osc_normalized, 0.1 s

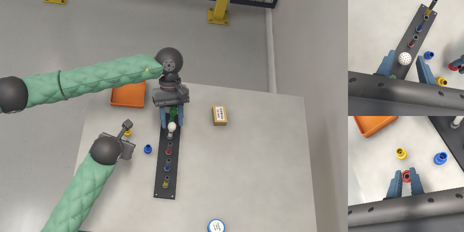R 869 355 52, 23 56 -80, 91 -41 -3, 17. L 1031 398 102, 9 -58 -81, -99 -15 0, 46. Camera 858 -326 1350, 12 51 -85, 99 -7 10

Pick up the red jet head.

[0.009, -0.021, 0.053, 0.069, 0.059, -0.042, 1.00, -0.023, -0.008, 0.071, -0.078, 0.006, 0.022, 0.17]
